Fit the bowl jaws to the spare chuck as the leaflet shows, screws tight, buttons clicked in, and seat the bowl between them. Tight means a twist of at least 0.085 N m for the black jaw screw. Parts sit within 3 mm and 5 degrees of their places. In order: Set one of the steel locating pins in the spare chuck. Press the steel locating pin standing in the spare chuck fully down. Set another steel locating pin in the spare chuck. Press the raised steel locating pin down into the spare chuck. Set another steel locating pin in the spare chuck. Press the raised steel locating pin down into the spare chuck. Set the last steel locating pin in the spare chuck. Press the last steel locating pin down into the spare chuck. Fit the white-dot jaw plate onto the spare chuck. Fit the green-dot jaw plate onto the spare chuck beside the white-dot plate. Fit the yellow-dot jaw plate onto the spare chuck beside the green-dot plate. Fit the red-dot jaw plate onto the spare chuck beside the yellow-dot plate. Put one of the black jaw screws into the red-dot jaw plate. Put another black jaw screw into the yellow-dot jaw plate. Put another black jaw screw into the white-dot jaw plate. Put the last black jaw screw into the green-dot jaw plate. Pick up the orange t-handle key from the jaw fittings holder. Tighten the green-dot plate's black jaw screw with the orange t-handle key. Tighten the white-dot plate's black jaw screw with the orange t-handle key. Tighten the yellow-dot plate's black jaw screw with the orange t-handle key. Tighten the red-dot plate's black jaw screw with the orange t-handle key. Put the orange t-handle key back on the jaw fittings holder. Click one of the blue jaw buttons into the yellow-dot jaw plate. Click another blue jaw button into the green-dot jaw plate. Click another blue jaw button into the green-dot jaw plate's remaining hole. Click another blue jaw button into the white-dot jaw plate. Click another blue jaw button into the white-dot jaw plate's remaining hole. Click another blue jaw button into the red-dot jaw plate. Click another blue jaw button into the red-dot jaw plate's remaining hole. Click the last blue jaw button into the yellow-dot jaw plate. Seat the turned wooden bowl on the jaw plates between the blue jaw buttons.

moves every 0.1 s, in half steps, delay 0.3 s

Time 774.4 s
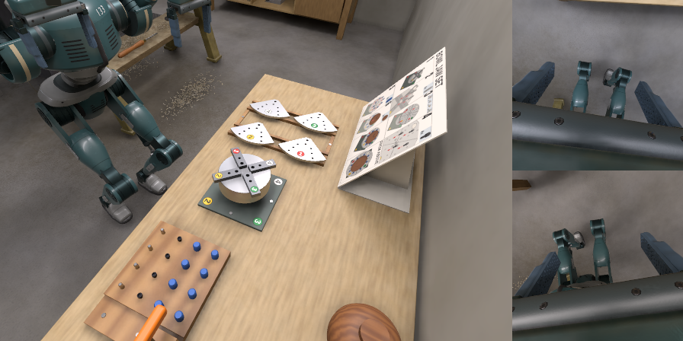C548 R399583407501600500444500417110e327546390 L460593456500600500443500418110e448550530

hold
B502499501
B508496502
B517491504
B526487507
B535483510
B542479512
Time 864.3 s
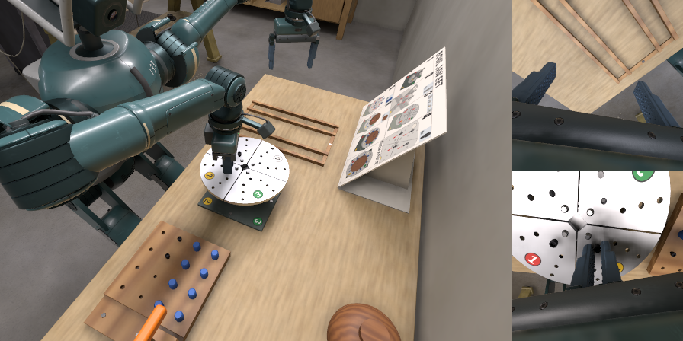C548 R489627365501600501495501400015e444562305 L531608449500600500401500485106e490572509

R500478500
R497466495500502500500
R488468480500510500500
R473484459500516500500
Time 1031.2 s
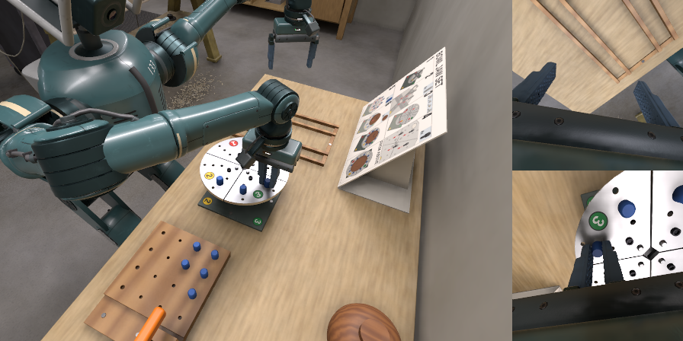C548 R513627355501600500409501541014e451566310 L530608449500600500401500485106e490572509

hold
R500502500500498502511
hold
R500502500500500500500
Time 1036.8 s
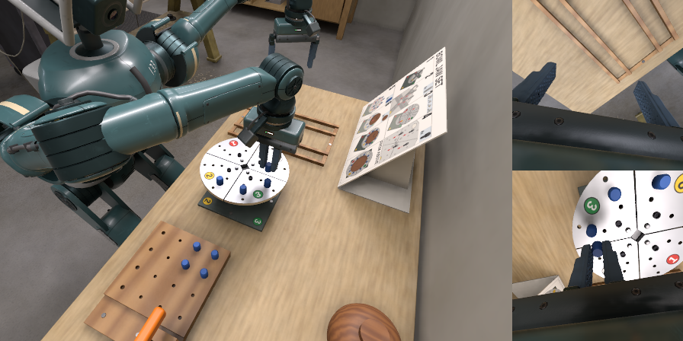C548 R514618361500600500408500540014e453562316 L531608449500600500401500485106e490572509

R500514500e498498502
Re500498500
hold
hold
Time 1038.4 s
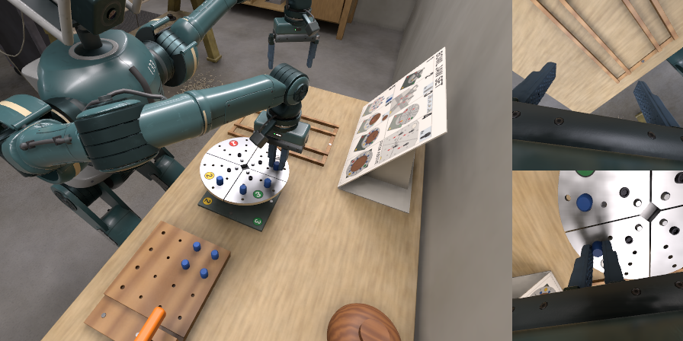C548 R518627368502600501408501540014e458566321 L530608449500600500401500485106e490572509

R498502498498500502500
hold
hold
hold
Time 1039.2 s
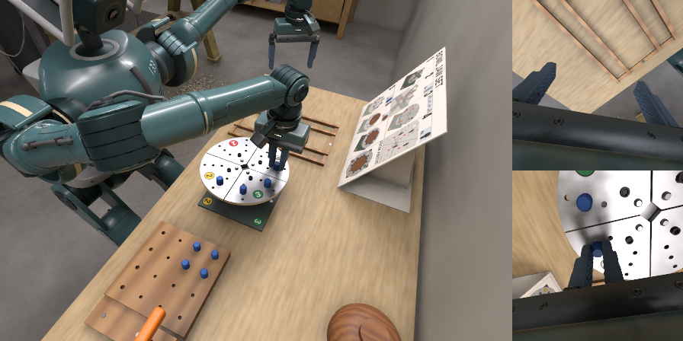C548 R518627368501600501408501540014e458566321 L531608449500600500401500485106e490572509

R500496500
R502480500
R500464498
R488460484
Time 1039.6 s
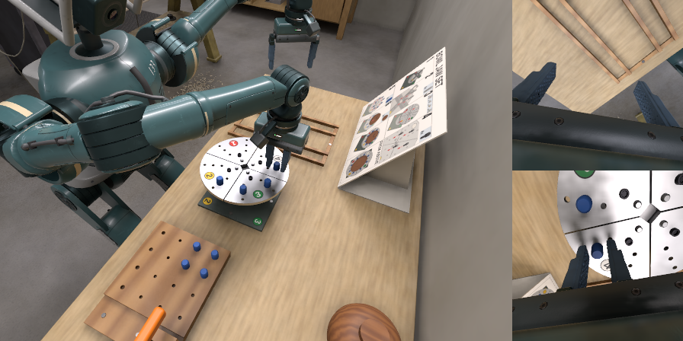C548 R518627368500600500408500540025e458566321 L531608449500600500401500485106e490572509

R476466462
R457482433
R443498414e438488421
R437510405e429494417
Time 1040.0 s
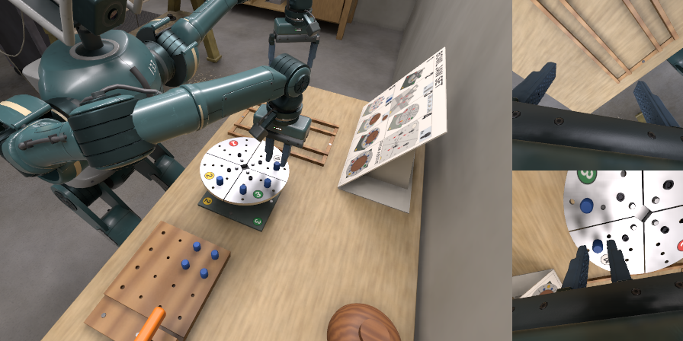C548 R516620364500600500408500540025e455563319 L531608449500600500401500485106e490572509

R437518405e428504419
R437524405e427514424
R437530405e425520428
R439534407e425526434
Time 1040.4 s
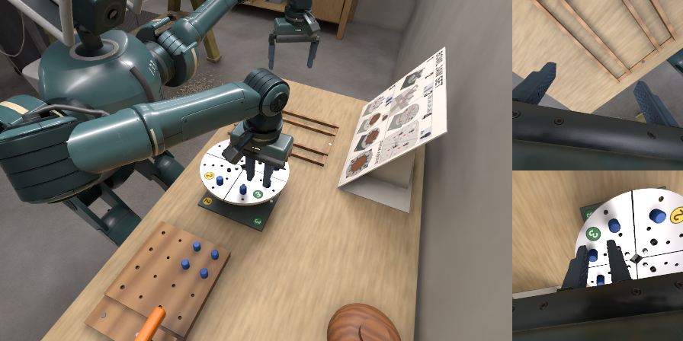C548 R505620348501600500408501540025e445561306 L530608449500600500401500485106e490572509

R440536409e424530441
R442544410500500500500e423536447
R443550414e426542452
R452560430e441540463
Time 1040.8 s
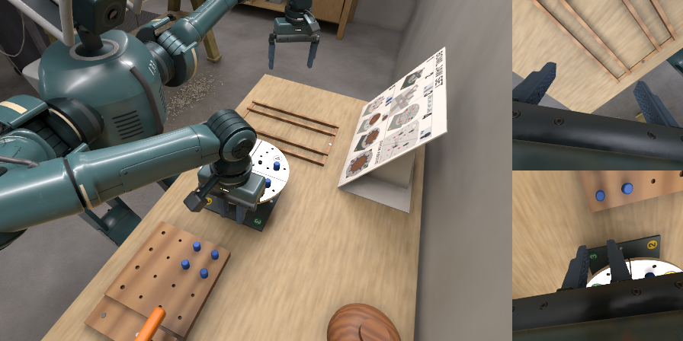C548 R493627328501600500408501540025e429565291 L531608449500600500401500485106e490572509

R466564448
R482564471
R494556489
R500534500
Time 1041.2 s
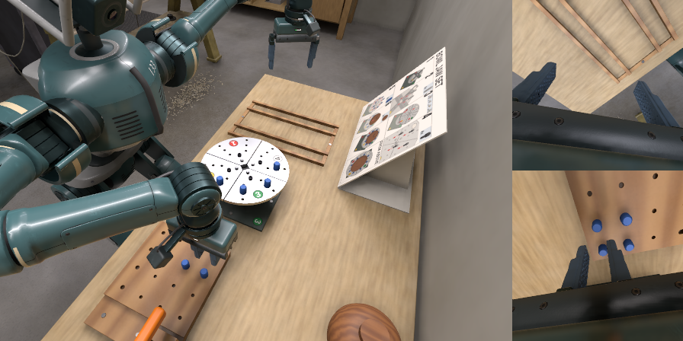C548 R482638312501600500408501540025e414574281 L530608449500600500401500485106e490572509

hold
hold
hold
R500500500500500500475
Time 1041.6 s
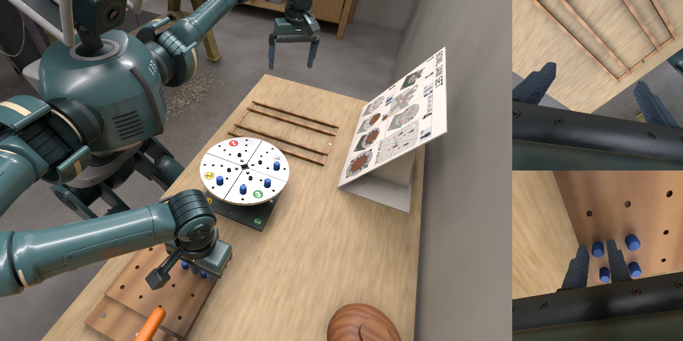C548 R481647309501600500408501540025e412579278 L531608449500600500401500485106e490572509

hold
hold
hold
hold
hold
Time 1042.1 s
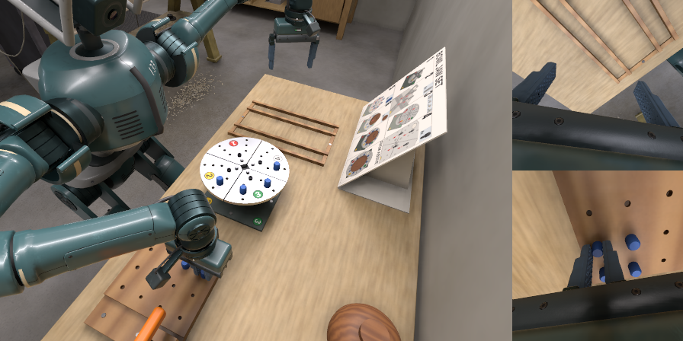C548 R481647309501600500408501540015e412579278 L531608449500600500401500485106e490572509

R500490500
R500474500
R504450509
R511428524
R522418546e530454526
R533424567e547448537
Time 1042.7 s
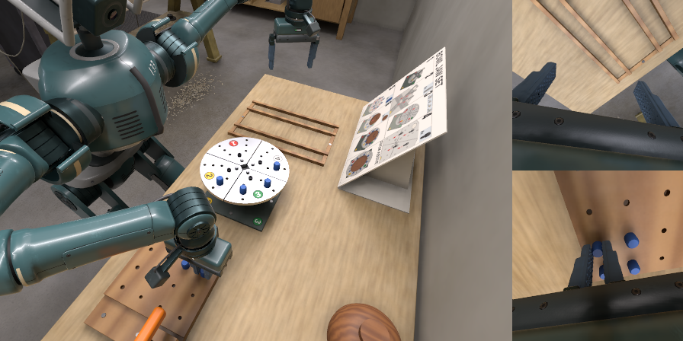C548 R481645309501600500408501540014e412578279 L531608449500600500401500485106e490572509

R540436583e561450544
R542448593e568458549
R546458599e569462555
R546466601e570468561
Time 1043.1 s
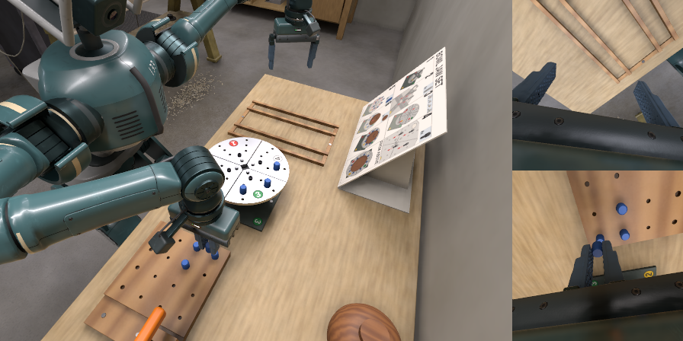C548 R485630318501600500409501540014e417570283 L530608449500600500401500485106e490572509

R546470603e569474565
R546476603e568478571
R548484602e567484576
R549488604e564490580
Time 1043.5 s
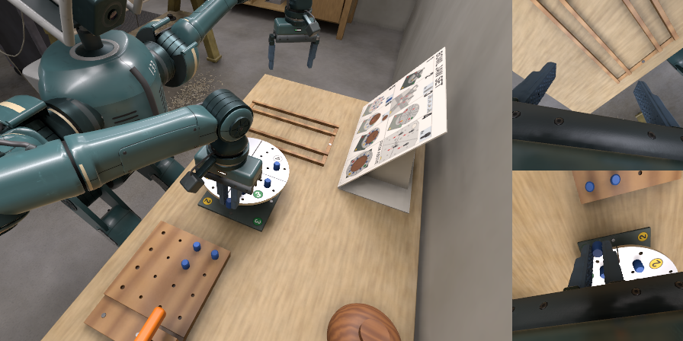C548 R494620338501600500408501540014e431562295 L531608449500600500401500485106e490572509

R549496604e563496583
R549502604e559504588
R542514593e552512579
R531528571e540518561
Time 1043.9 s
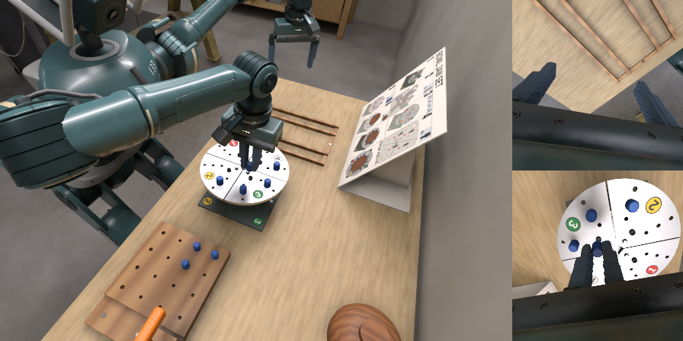C548 R503616360500600500408500540014e446558311 L531608449500600500401500485106e490572509

R521534543
R510532518
R503520503
hold
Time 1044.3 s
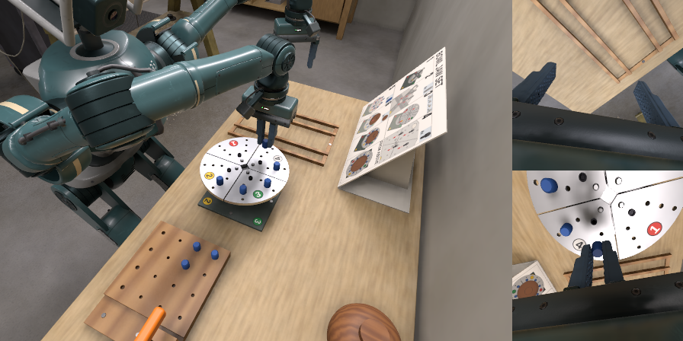C548 R512619379500600500408500540014e457560327 L531608449500600500401500485106e490572509

R500502498
hold
hold
R498506498
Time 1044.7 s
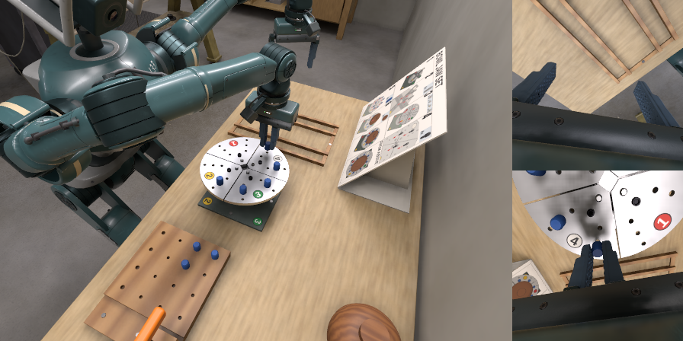C548 R513624382501600501408500540014e459562329 L531608449500600500401500485106e490572509

R498512498
R500514500
R500512500
R500516502
R500520500
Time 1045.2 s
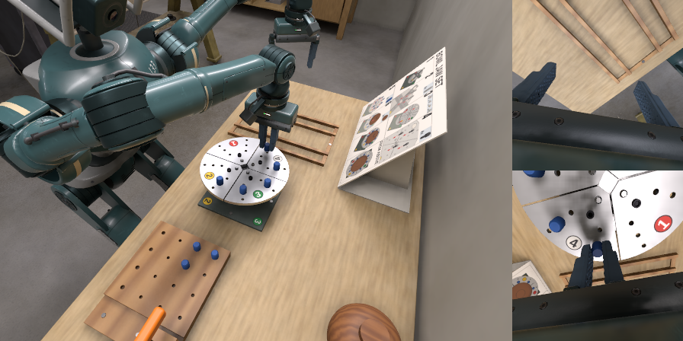C548 R512625382501600501408500540014e459562328 L531608449500600500401500485106e490572509

R500520500
R500528500
hold
hold
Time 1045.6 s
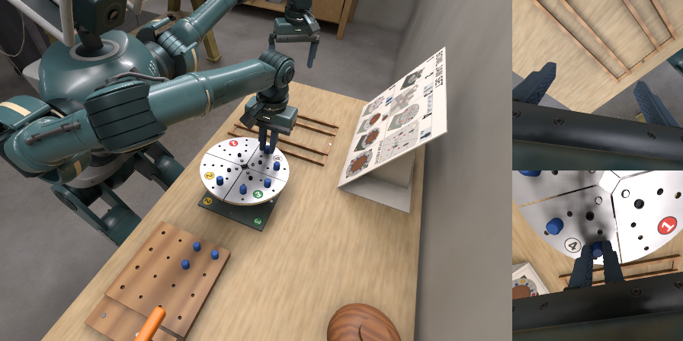C548 R513627382501600501408501540014e459563328 L530608449500600500401500485106e490572509

R498514498
R498504498
R498502498
hold
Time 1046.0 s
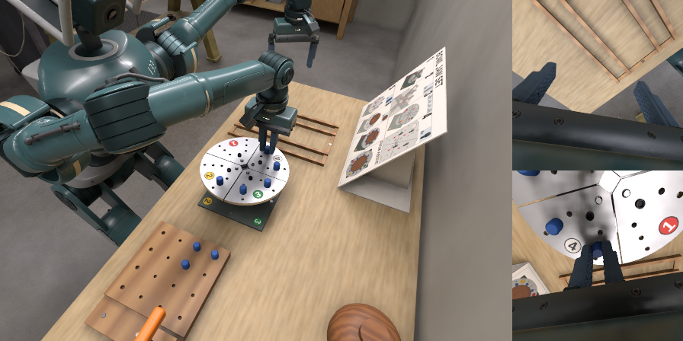C548 R513627382502600501409501540014e459563328 L530608449500600500401500485106e490572509

hold
hold
R498502498500500502511
hold
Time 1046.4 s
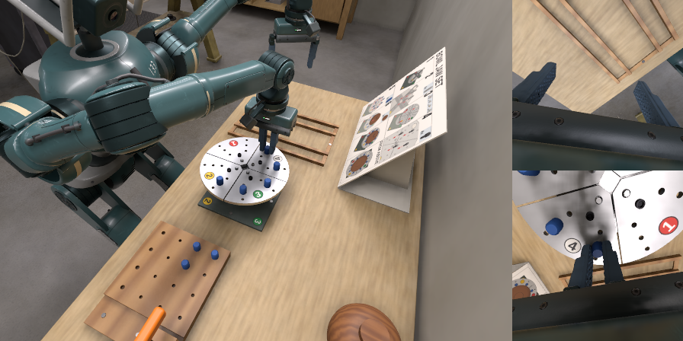C548 R513627382501600501408501540014e459564328 L531608449500600500401500485106e490572509

hold
hold
R500496502
R500480502
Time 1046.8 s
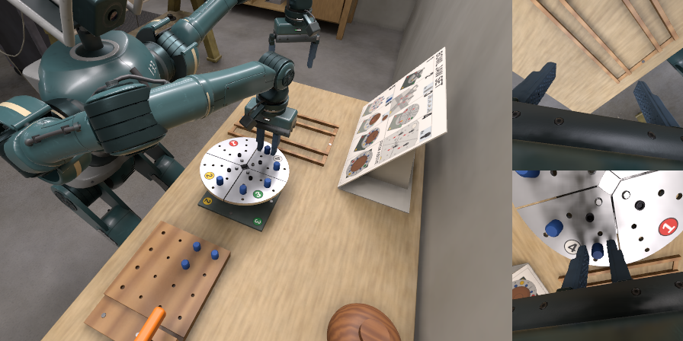C548 R513628381501600501409500540025e459564327 L531608449500600500401500485106e490572509

R500462498
R490458482
R475466460
R458480435e457476440
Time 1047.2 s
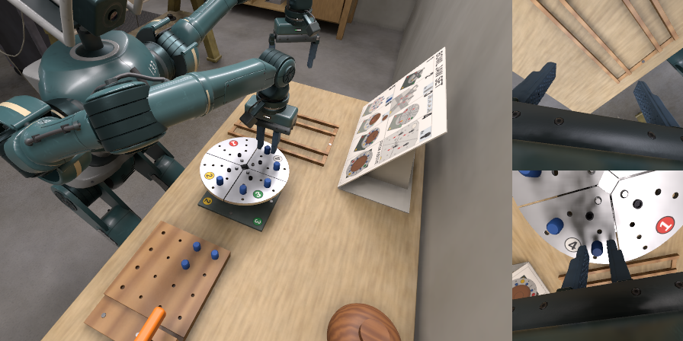C548 R512625382500600501408500540025e459563328 L531608449500600500401500485106e490572509

R445492416
R439502405
R438510403
R439516405
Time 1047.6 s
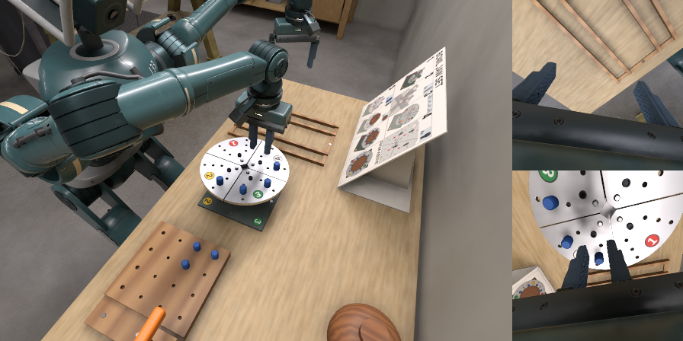C548 R506619372501600501408500540025e453559321 L531608449500600500401500485106e490572509

R439520407e427512428
R439522407e424516432
R439526407e421524435
R441532406e422532439
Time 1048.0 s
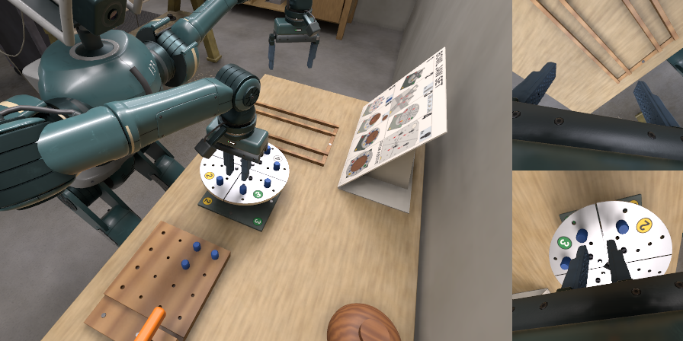C548 R494621352501600501408501540025e439559302 L531608449500600500401500485106e490572509

R442536408
R442542412
R446550417
R455560432
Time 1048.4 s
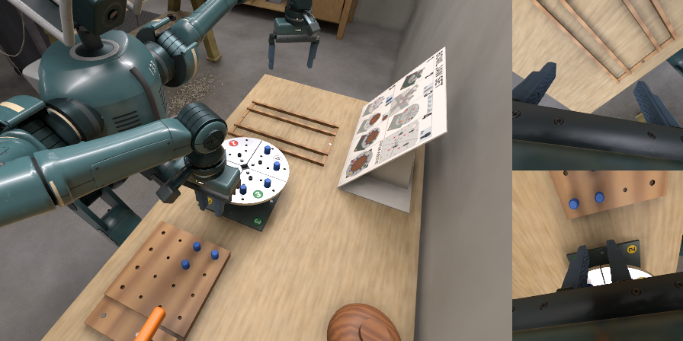C548 R482627332501600501408501540025e422564288 L531608449500600500401500485106e490572509

R467566450
R482564473e481524490
R494556491498500500500
R500534500
